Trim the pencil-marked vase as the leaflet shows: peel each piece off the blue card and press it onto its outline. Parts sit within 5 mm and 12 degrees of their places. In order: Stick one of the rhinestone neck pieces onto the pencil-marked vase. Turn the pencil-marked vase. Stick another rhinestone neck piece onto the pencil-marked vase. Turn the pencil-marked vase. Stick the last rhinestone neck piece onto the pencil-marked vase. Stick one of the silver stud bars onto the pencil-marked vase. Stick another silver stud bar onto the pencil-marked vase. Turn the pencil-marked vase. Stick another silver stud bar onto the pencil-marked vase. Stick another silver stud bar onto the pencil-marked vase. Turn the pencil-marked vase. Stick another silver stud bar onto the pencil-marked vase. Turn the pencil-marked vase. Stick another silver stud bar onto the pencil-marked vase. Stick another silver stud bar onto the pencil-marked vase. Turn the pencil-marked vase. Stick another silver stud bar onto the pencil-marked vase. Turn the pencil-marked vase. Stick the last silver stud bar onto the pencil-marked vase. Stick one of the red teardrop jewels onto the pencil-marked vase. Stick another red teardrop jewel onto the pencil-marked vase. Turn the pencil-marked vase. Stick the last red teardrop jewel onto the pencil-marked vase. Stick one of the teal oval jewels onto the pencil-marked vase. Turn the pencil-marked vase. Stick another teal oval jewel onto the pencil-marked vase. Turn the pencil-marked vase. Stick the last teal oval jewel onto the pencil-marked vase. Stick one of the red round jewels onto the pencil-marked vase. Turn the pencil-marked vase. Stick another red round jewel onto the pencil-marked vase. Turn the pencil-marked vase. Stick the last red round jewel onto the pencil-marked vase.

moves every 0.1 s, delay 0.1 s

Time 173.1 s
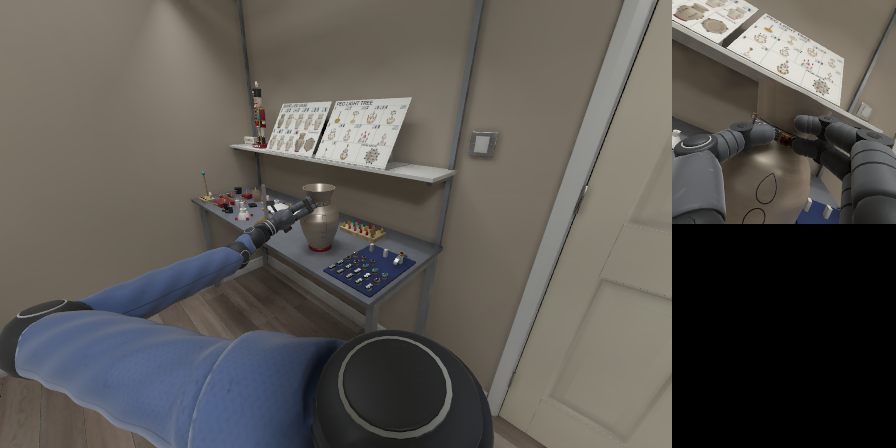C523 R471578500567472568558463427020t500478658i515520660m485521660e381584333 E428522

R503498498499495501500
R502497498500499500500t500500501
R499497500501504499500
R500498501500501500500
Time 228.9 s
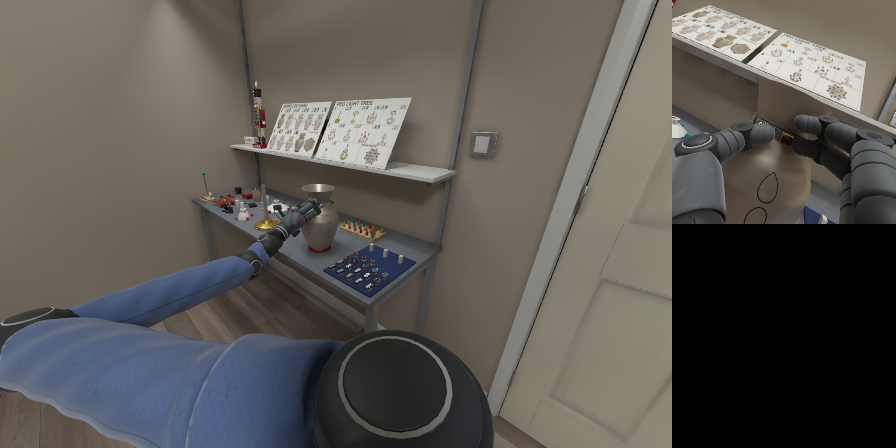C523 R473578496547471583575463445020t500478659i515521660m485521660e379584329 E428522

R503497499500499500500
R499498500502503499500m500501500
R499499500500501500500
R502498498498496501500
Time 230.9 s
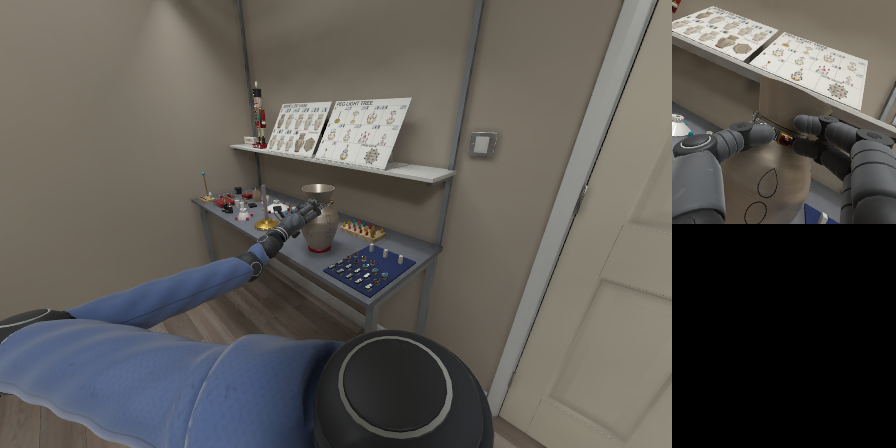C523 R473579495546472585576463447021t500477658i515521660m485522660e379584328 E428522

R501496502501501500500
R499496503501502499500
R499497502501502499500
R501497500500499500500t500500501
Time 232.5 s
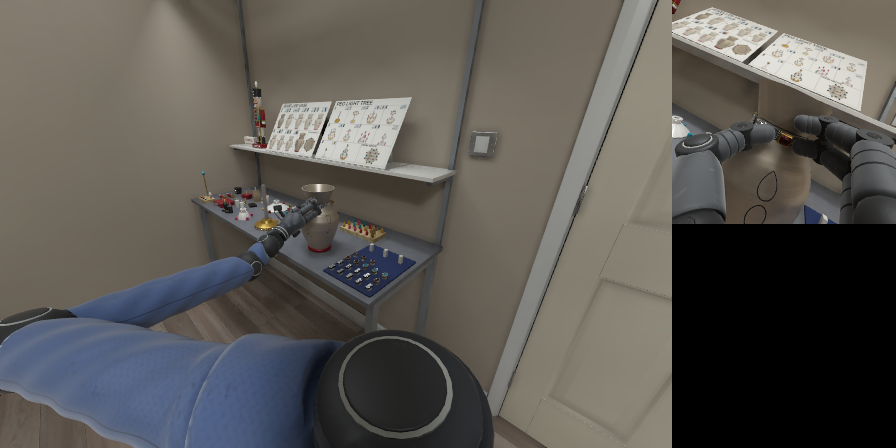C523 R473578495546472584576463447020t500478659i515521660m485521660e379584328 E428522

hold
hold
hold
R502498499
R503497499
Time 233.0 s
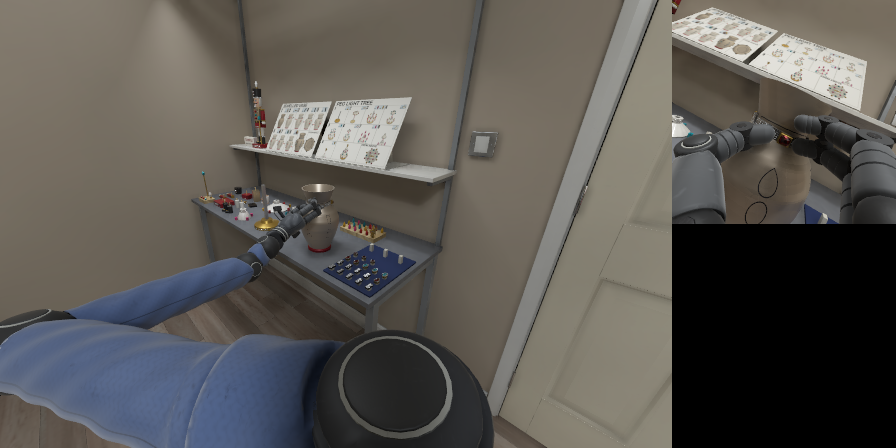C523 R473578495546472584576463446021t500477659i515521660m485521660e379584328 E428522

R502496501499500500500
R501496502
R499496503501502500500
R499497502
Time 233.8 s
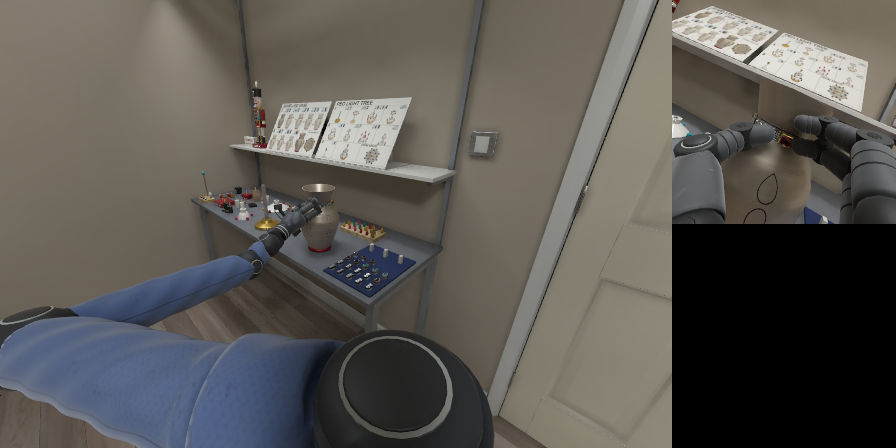C523 R473577496545473585576462448021t500477659i515521660m485521660e379584329 E428522

R500499500501501500500e501501503
R503498499498496501500e500499501
R503498498499497500500
R500498498501501500500
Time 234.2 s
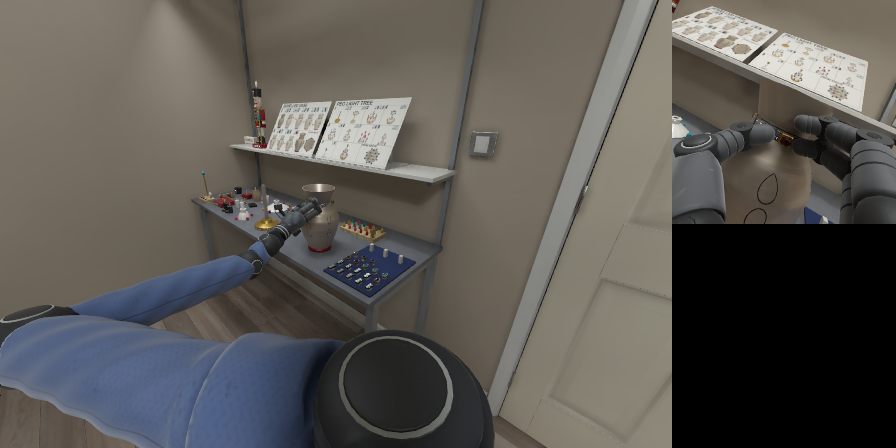C523 R473578496545473585577463448021t500477659i515521660m485521660e379583329 E428522

hold
R499499497m500501501
R500500496
R499501496
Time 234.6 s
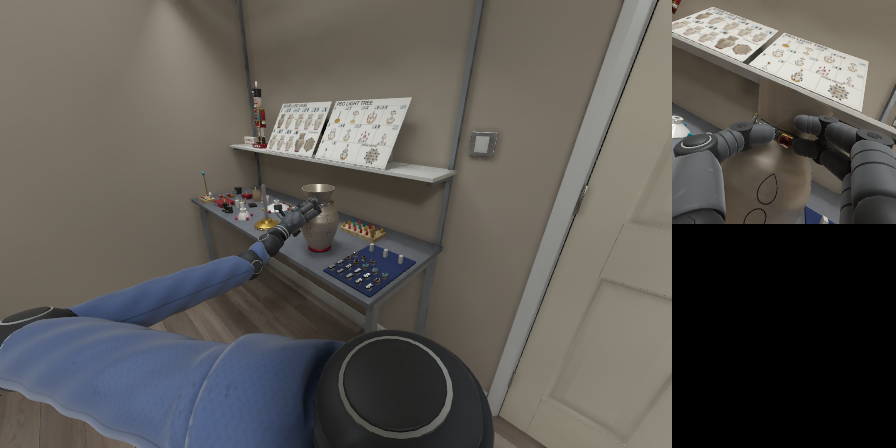C523 R473578496545472585576463447021t500477659i515521660m485521660e379584328 E428522

hold
R500499498
hold
hold
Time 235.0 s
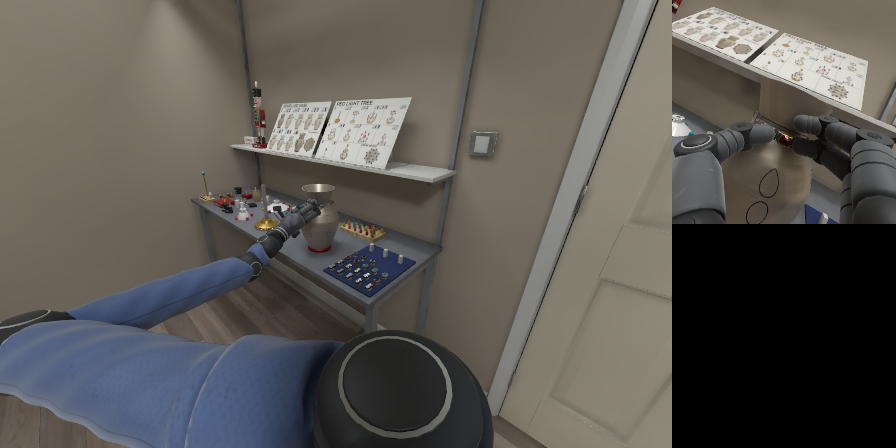C523 R472579495545472585576463447021t500477659i515521660m485521661e379584328 E428522

R503498499e501499504
R504497499
R503496500
R501495502
R500496503501502499500
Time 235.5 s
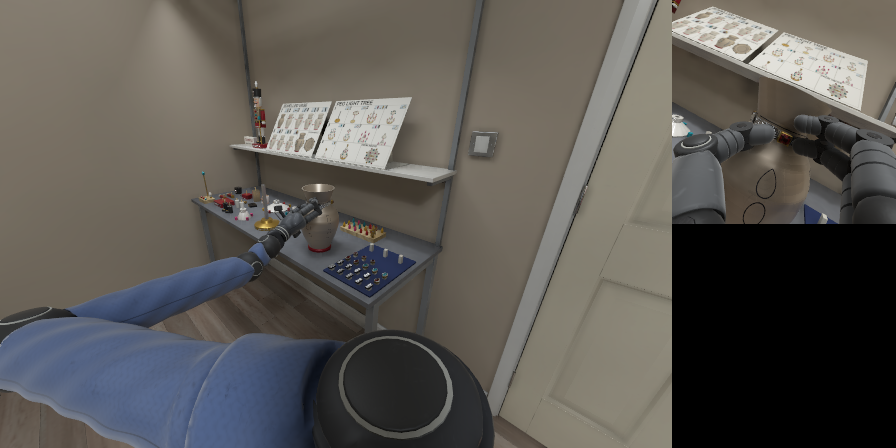C523 R473578495545472585576463447021t500477659i515521660m485521661e379583328 E428522

R500497502
R502498500500499500500
R504497498498495501500m500499499
R502497499500499500500
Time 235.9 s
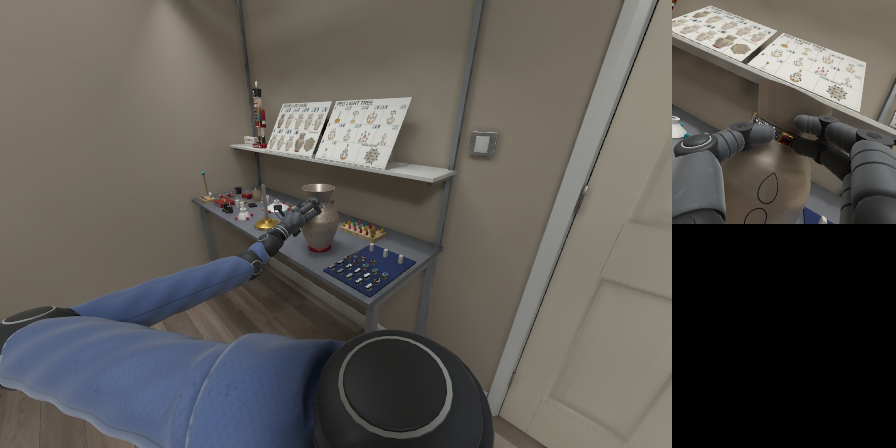C523 R473578496547471584575463445021t500478658i515521660m485522661e380584329 E428522

R499497500502503500500
R499499500501501500500
R502498498498496501500
R503498498499497500500
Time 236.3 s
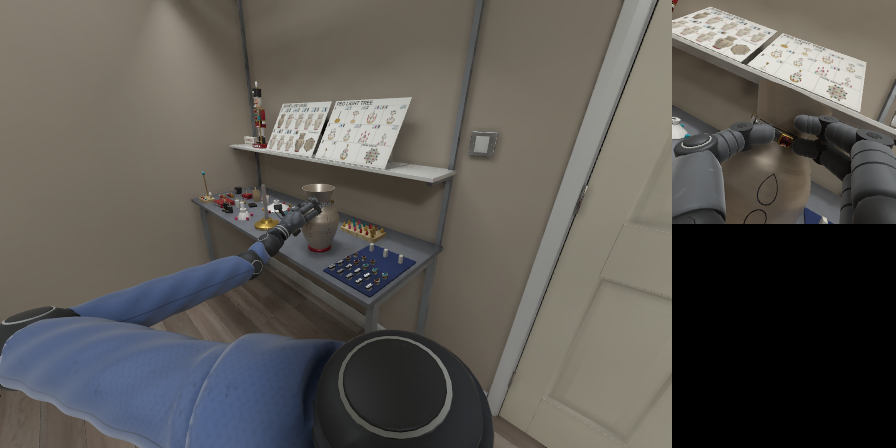C523 R473577496546471584576463446020t500478658i515521660m485521660e380584329 E428522

R501498499501501500500m500500501
R499500499e500500501
R499500497
R500500496
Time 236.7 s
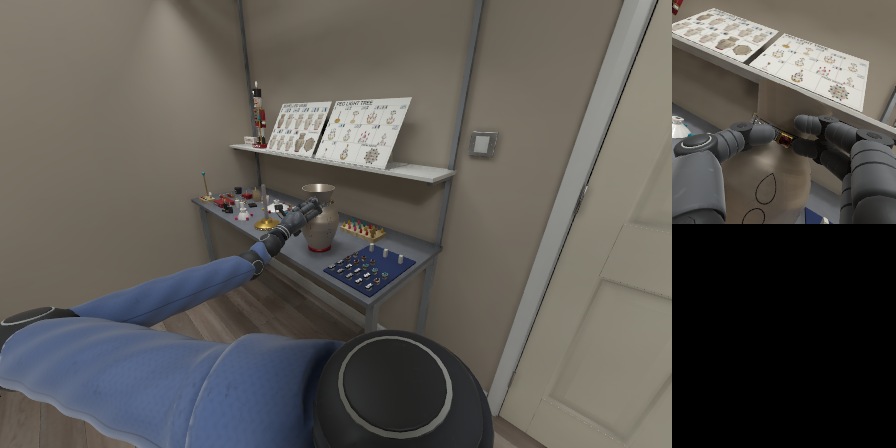C523 R473578496545472585576463447021t500478658i515521660m485521660e379584329 E428522

R500501496
hold
R500499498
hold
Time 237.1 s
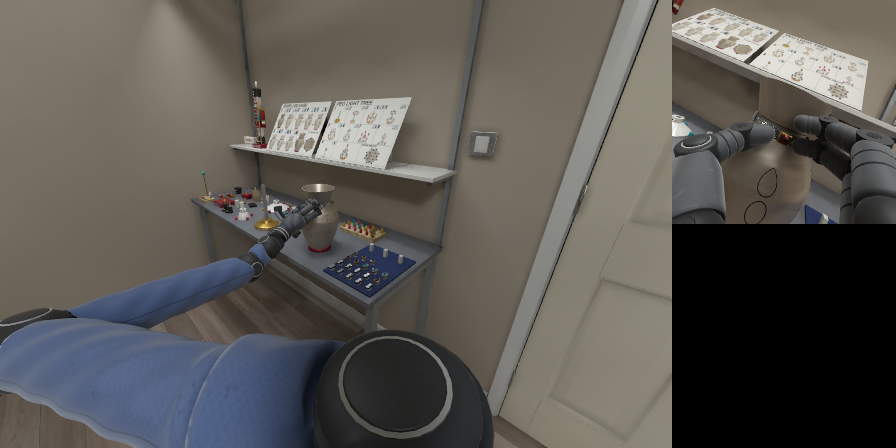C523 R473579495545472585576463447021t500477659i515521660m485521660e379584328 E428522

hold
hold
R502497499500501500500
R503496499
R502495501
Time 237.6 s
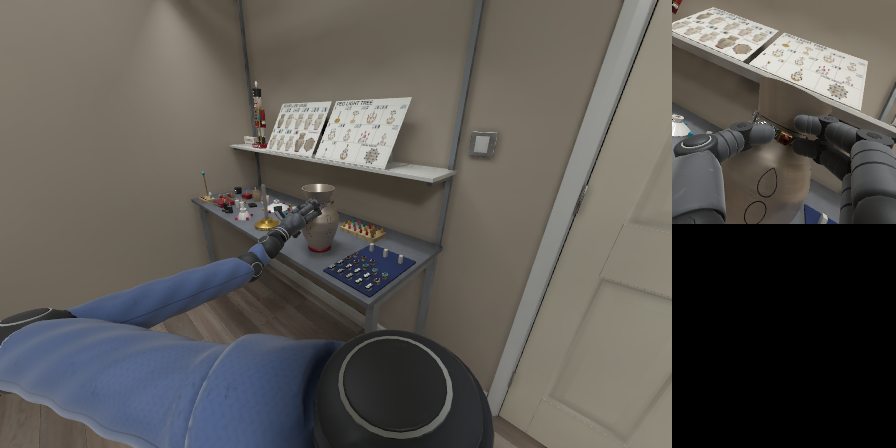C523 R473578495545472585576463447021t500477659i515521660m485521660e379584328 E428522

R500495502
R499496503501502500500
hold
R502497500499499500500
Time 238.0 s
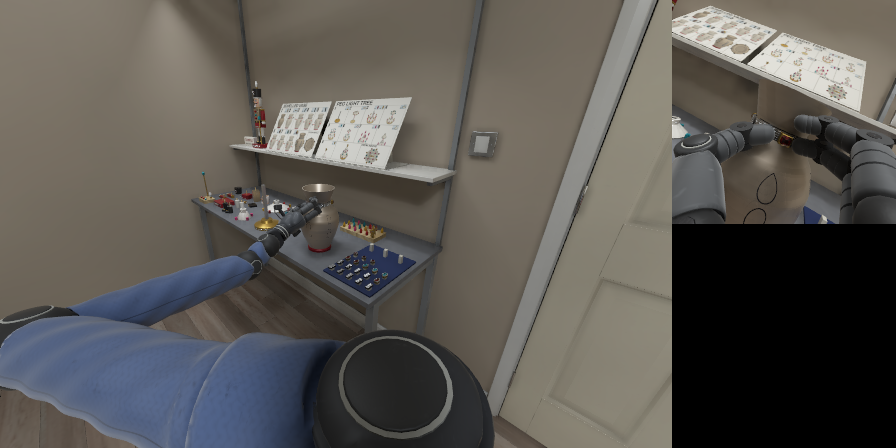C523 R473577496547471584575463445021t500478659i515521660m485521660e379583329 E428522

R504497498498495500500
R502497499500498500500
R499498501502503500500
R499498500501501500500
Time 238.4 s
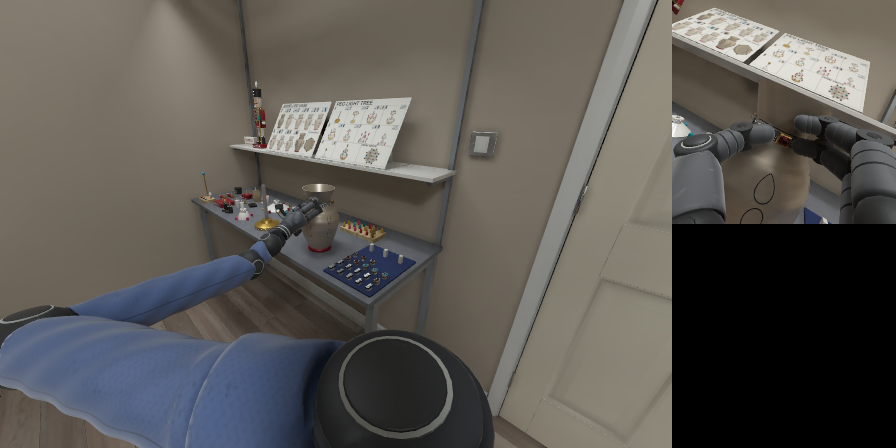C523 R473577496545472585576463447021t500477659i515521660m485521660e379583329 E428522

R502498498499497501500
hold
R501498499500501500500m500501500
R499500498
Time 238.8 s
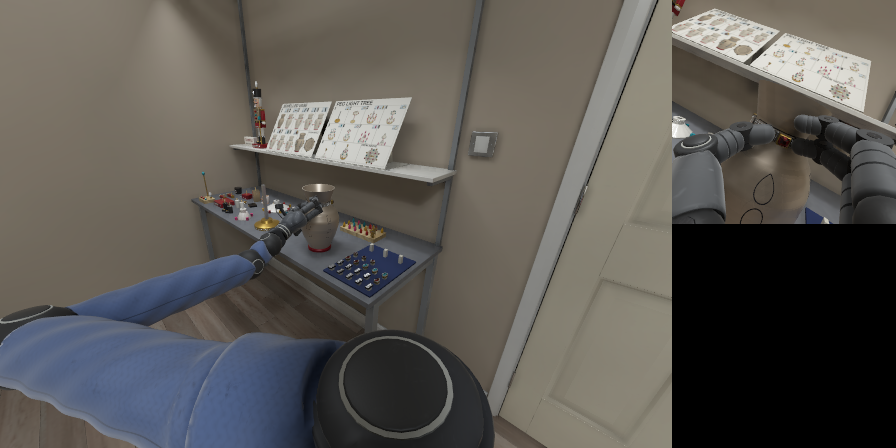C523 R473577496544473586577463448021t500477659i515521660m485520660e379583329 E428522

R499500497
R500500496e501502501
R500501496e501502501
Re501503501
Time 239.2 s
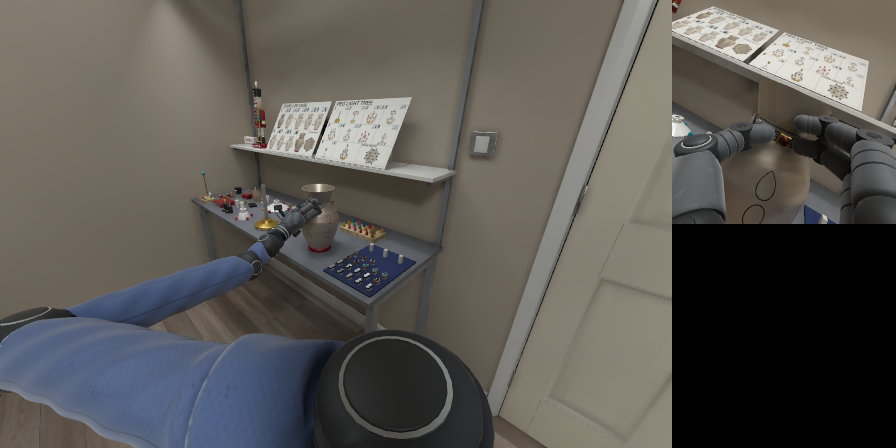C523 R473578495545473585576463447021t500477659i515521660m485521660e379584328 E428522

hold
hold
R502497499501501500500
R503497499
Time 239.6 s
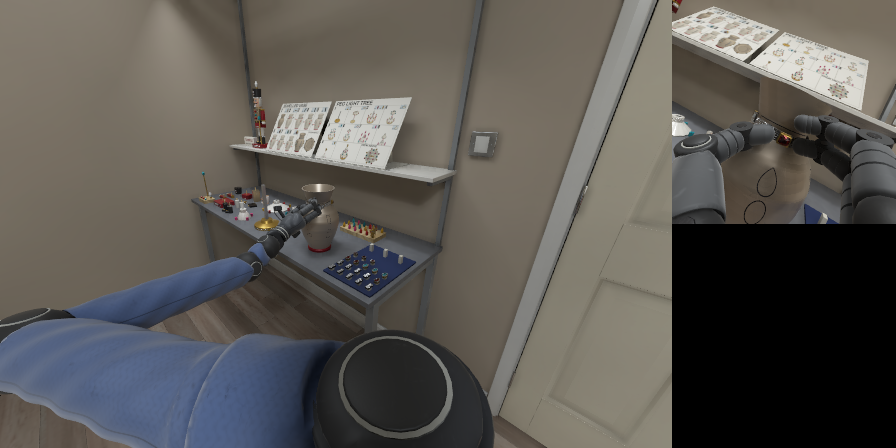C523 R473578495545472585576463447021t500477659i515521660m485521660e379584328 E428522

R502496501
R500496503
R499496503501502499500
R499497502
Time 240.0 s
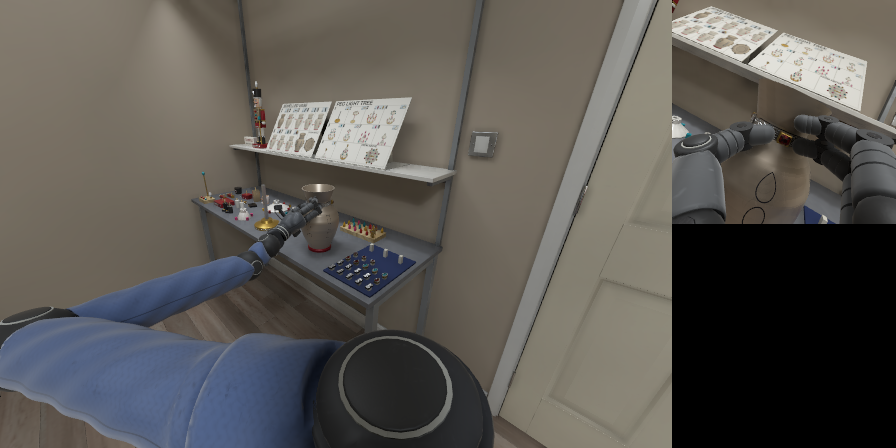C523 R473578496546472584576463446021t500478658i515521660m485521660e379584329 E428522

R501497500500499500500
R504497498499496501500m500499500
R502497499500499501500
R499498501501503500500e501501503
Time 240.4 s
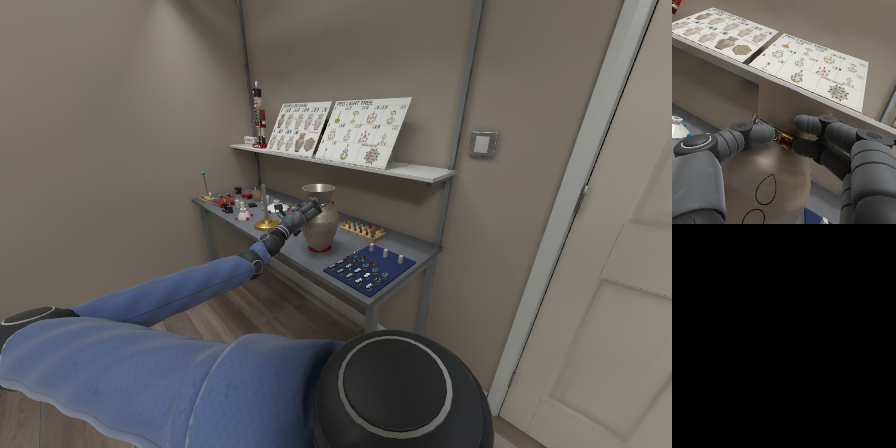C523 R473577496545472585576463447021t500477659i515521660m485521660e380584329 E428522

R500498500500501500500e501500503
R503498498499496500500e501499503
R503498497500497500500e501502502
R500498498501501500500
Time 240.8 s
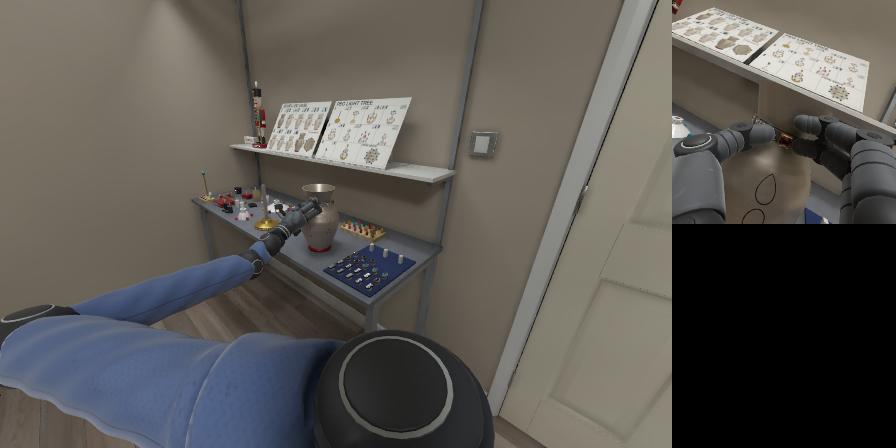C523 R474577496544472585577463448021t500477659i515521660m485521660e379583329 E428522

R499499499
R499499498
R499501496
R499501496
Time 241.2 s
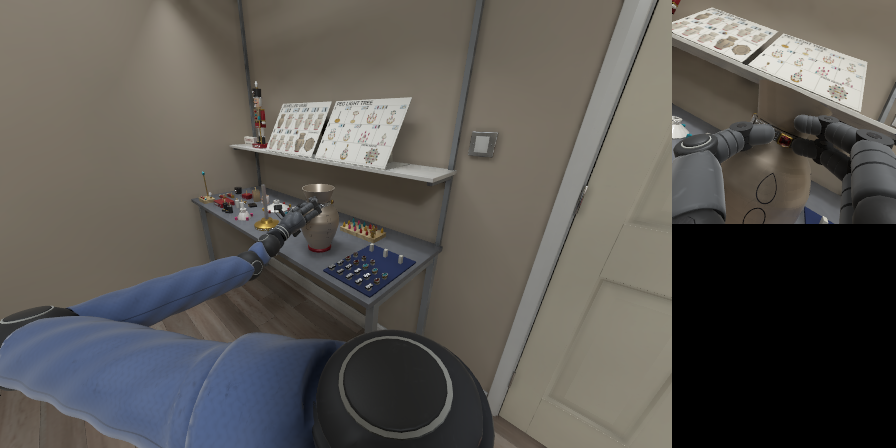C523 R473578496546472584576463446021t500477659i515521660m485521660e379583329 E428522

R500500497
hold
hold
R503498499
R504498499
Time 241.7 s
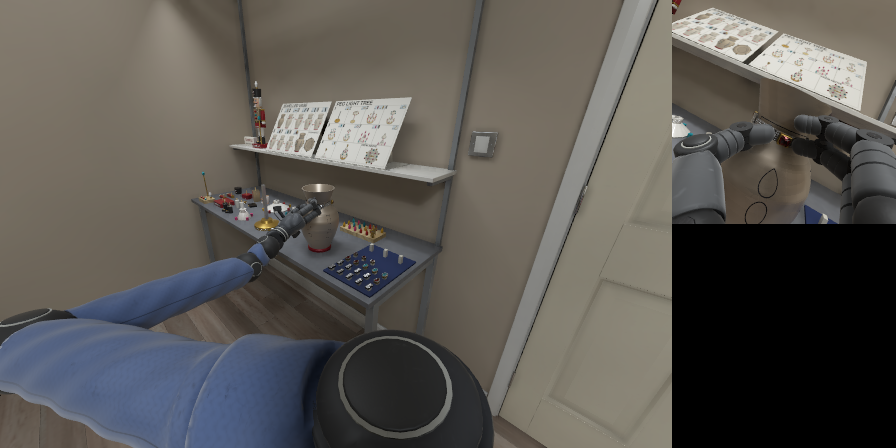C523 R473578495546471584576463446021t500477659i515521660m485521660e379584328 E428522

R503497501
R500496502
R499496503500502500500
R499497502500503500500
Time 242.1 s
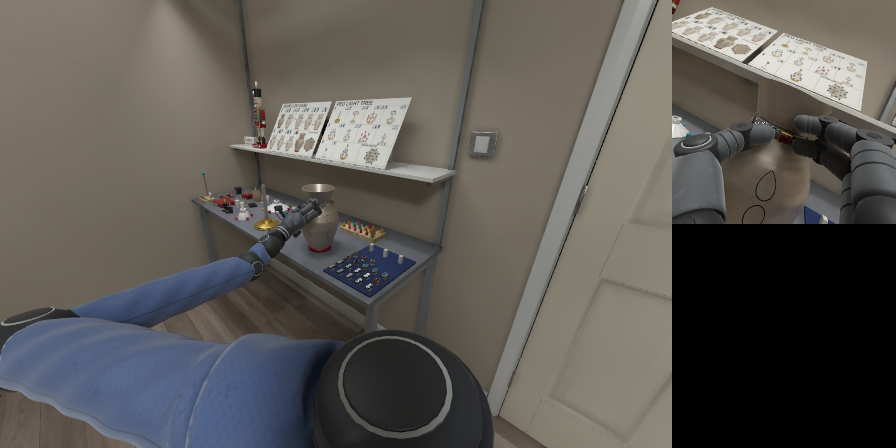C523 R473578496546471584576463446021t500477659i515521660m485521660e379584329 E428522

R501497500500499500500
R504497498499495501500
R502497499500499500500
R499497501501504499500m500501501
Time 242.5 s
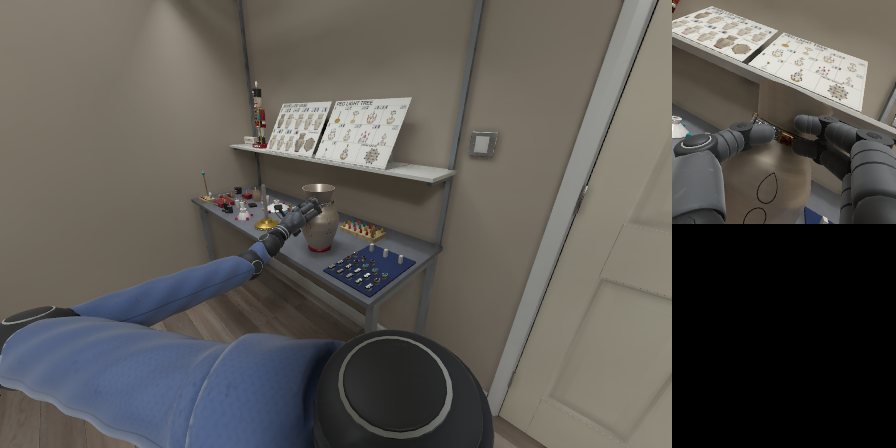C523 R473578496545472585577463448021t500477659i515521660m485521660e380584329 E428522

R499498500500501500500m500501500
R502498498499496501500e500496502
R503498497499497501500
R501498499501501500500
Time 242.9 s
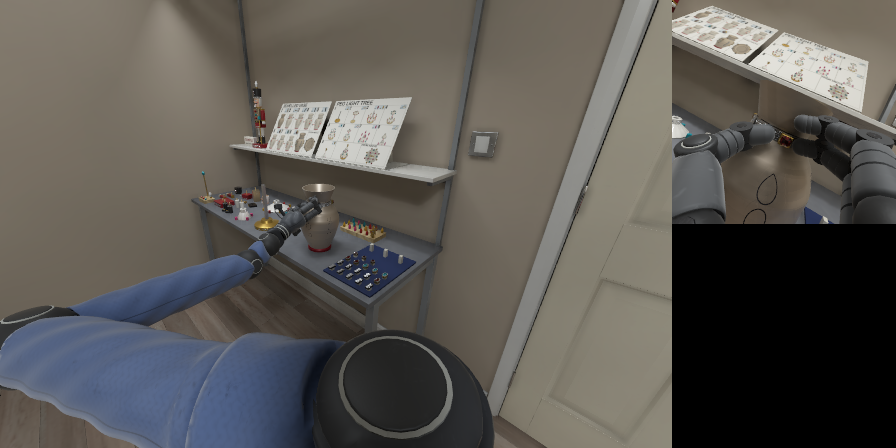C523 R473577496545473585577463448021t500477659i515521660m485521660e379583329 E428522

R500499499
R499499497
R499500496
R499501496
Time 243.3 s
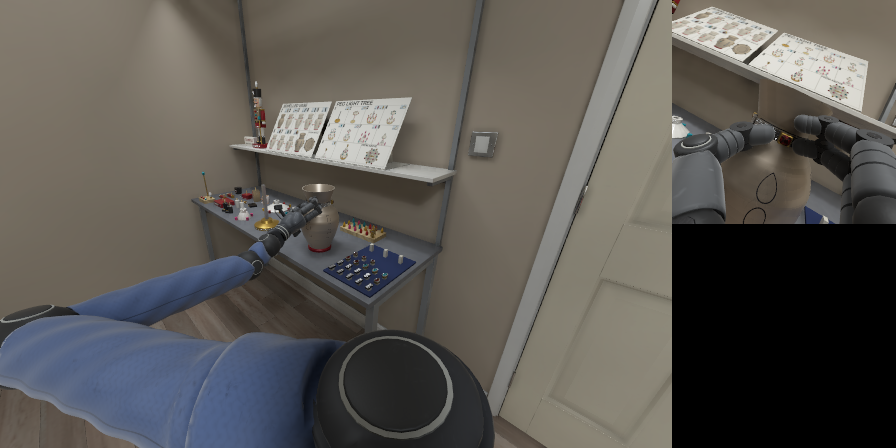C523 R473578496546472584576463447021t500477659i515521660m485521660e379583329 E428522

hold
hold
hold
R502498498
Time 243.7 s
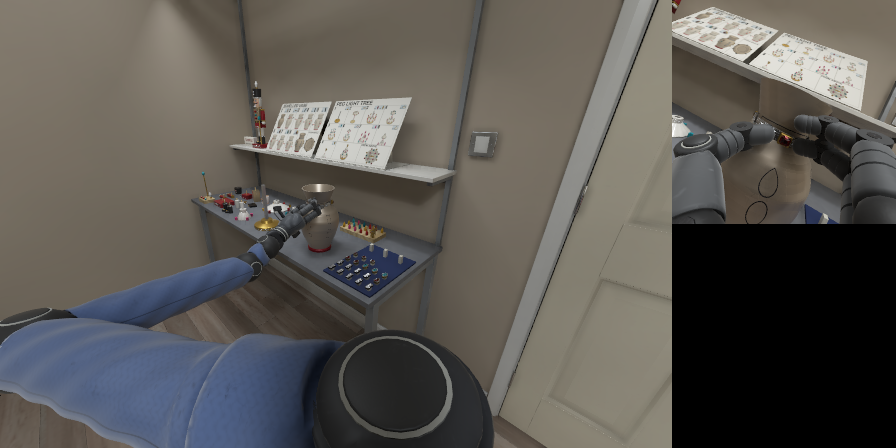C523 R473579495546472584576463447021t500477659i515521660m485521660e379584328 E428522

R504497499
R503496501
R501495502500501500500
R499496503500502500500
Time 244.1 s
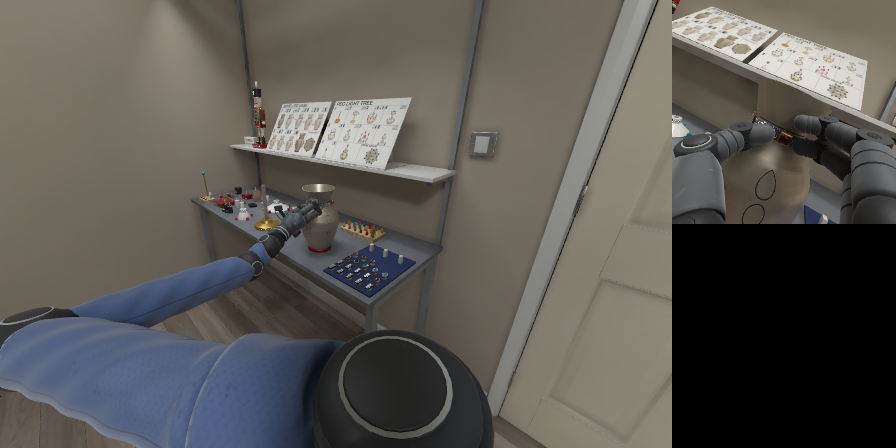C523 R473578496546472584576463447021t500477659i515521660m485521660e379584329 E428522

R499497502501503500500
R502497500500499500500
R504497498499495500500
R503497499500499500500
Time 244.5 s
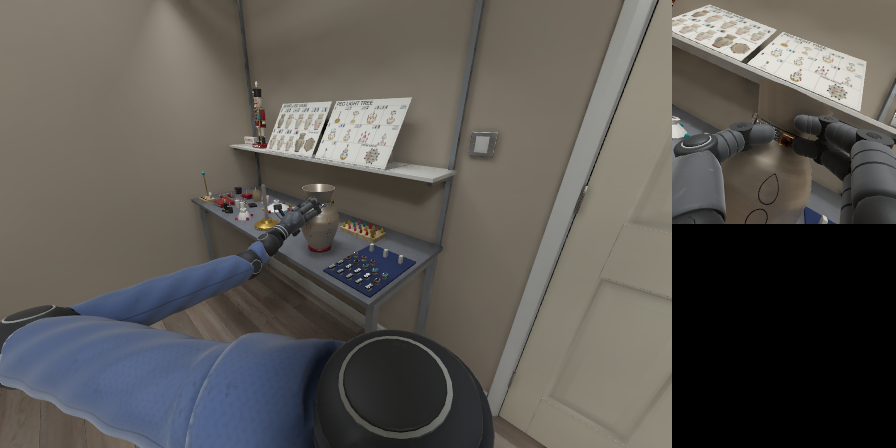C523 R473578496546472584576463446021t500477658i515521660m485521660e380584329 E428522

R499498500501504500500
R499498500500501500500
R502498498499496501500e500497502
R504498498499497500500
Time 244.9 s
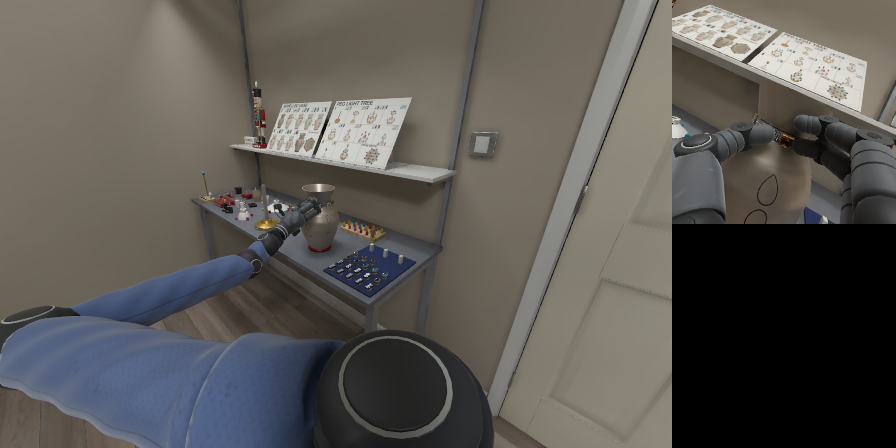C523 R473577497547472584575463446021t500478658i515521660m485522660e380584329 E428522

R501498498500501500500m500499501
R499499498
R499499497501501500500
R500500496
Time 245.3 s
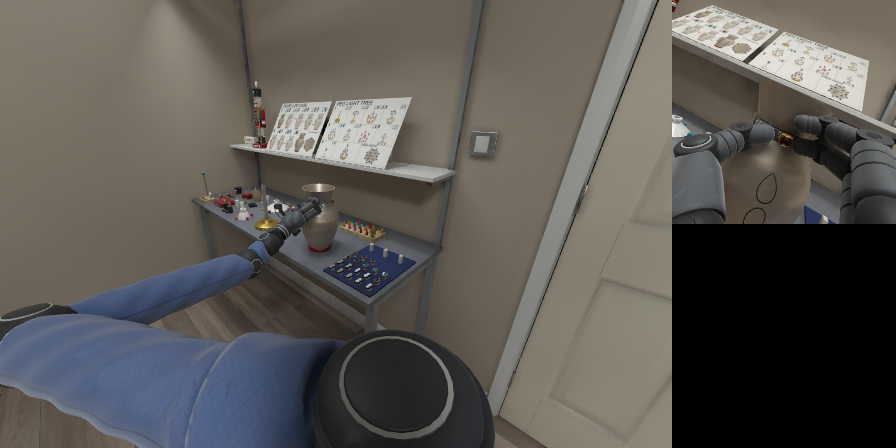C523 R473577496546473585576463447021t500477659i515521660m485521660e379582329 E428522

R499501496
hold
R500499498
hold
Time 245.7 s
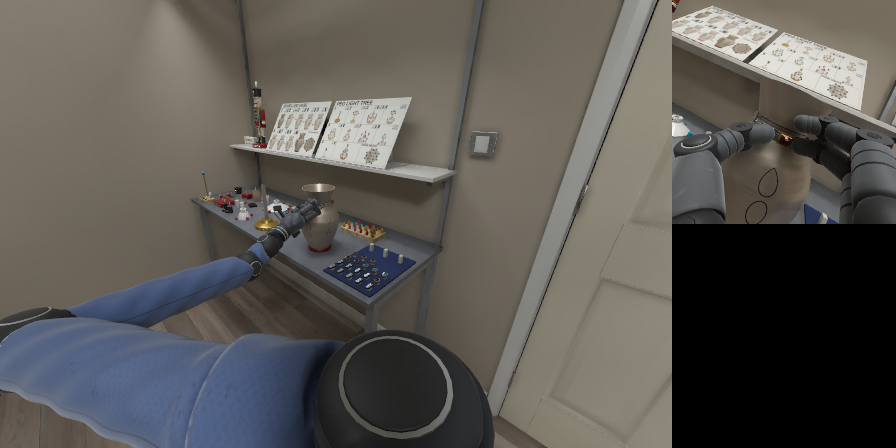C523 R473578495546472584576463446021t500477659i515521660m485521661e379584328 E428522

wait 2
R503498499
R504497500
R503496502
R501496503
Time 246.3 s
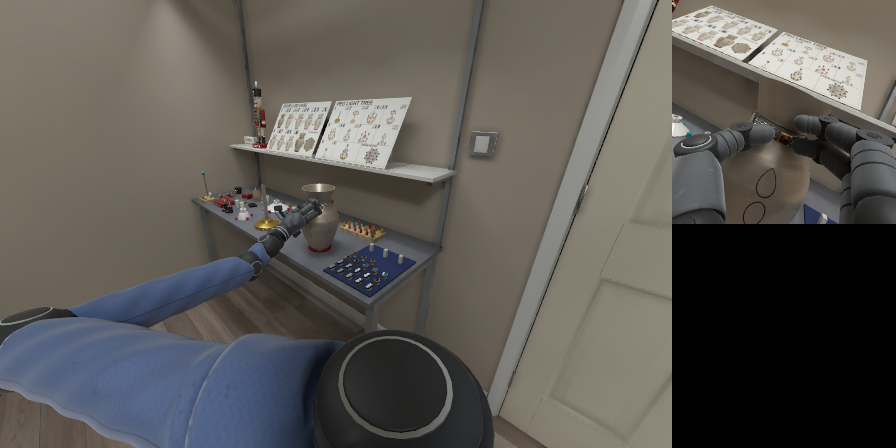C523 R473578495546472584576463446021t500477659i515521660m485521661e379584328 E428522

R499496503501501500500
R499497502501502499500
R501497500500499500500m500500499
R504497498499496501500m500500499
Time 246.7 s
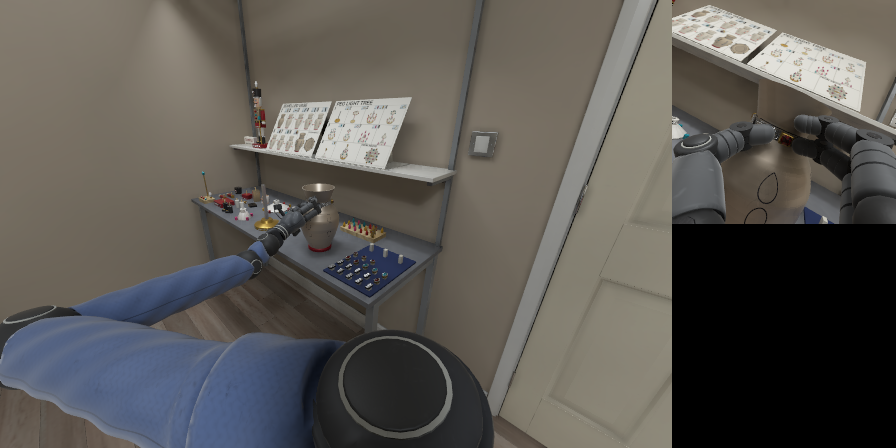C523 R473577497547471583575463445021t500477659i515521660m485521661e380584330 E428522

R502497499500499500500
R499498501501503499500
R500499500500501500500e501499503
R503498498499496501500e500496502
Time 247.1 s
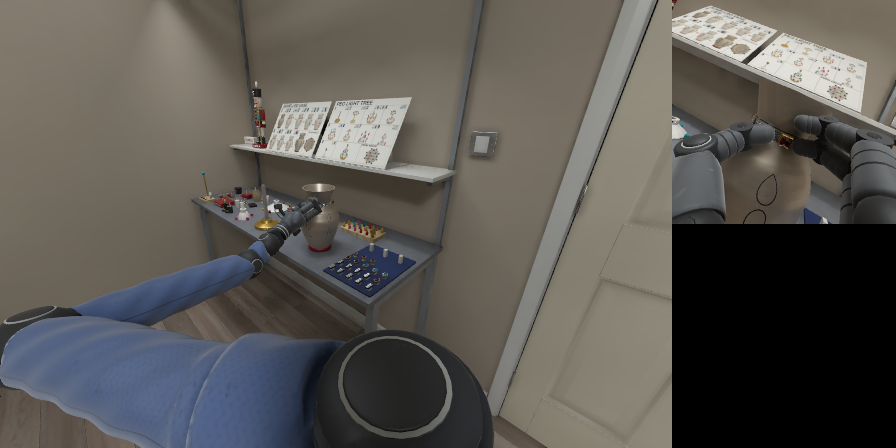C523 R473577497547471584575463445021t500477659i515521660m485521660e380584330 E428522

R503498497499497501500m500500501
R501498499500501500500
R499498498
R499499497501501500500
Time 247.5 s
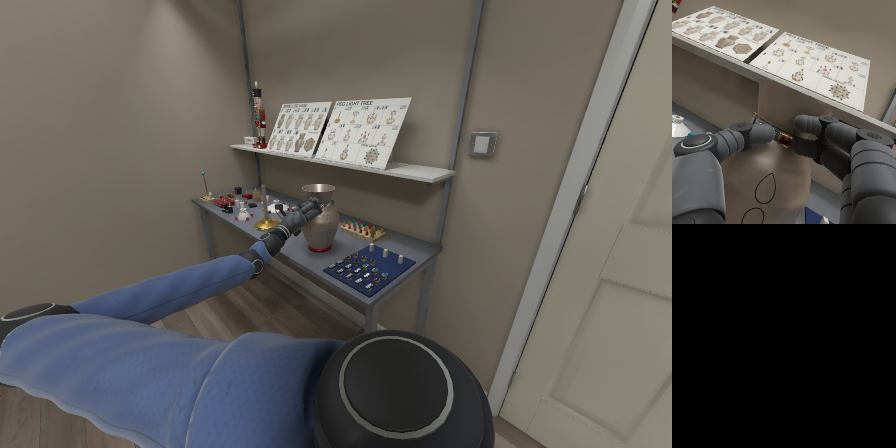C523 R473578497545473585576463447021t500477659i515521660m485521660e379583330 E428522

R499500496
R499501496
hold
R500499498
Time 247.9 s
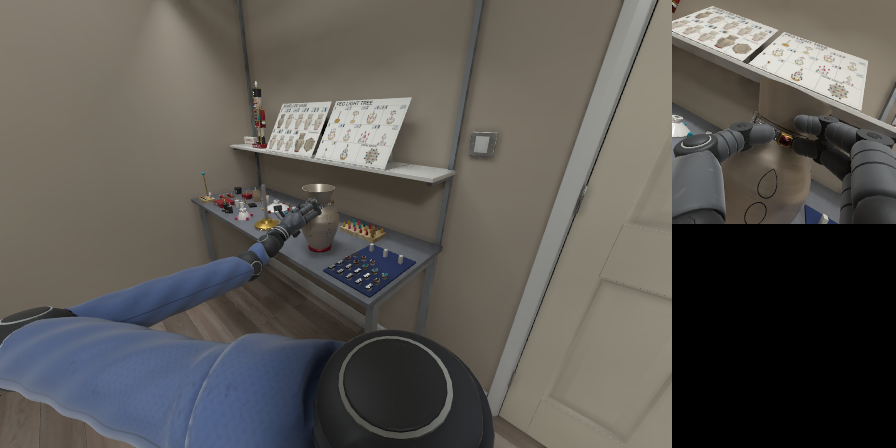C523 R473579495546472584576463447021t500477659i515521660m485521660e379584328 E428522

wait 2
R503498499
R505497500
R504496501
R501496503
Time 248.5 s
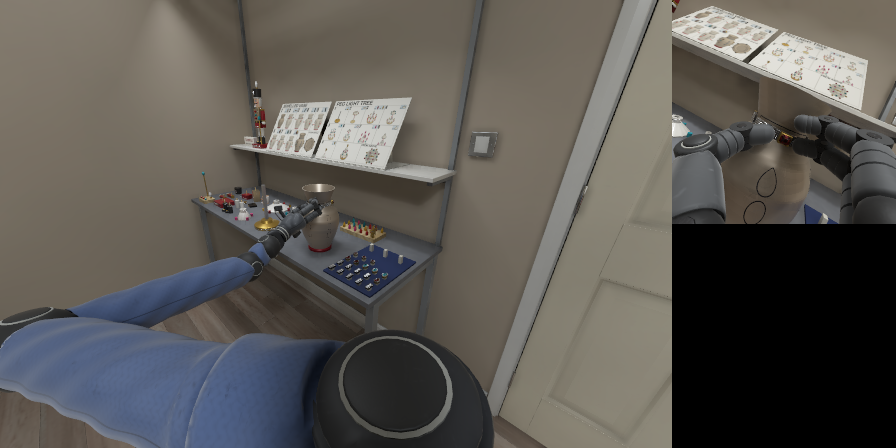C523 R474579496546472584576463447021t500477659i515521660m485521660e379584329 E428522

R498497503501502499500
R499497502501503499500
R501497500500499500500
R504497498499495501500
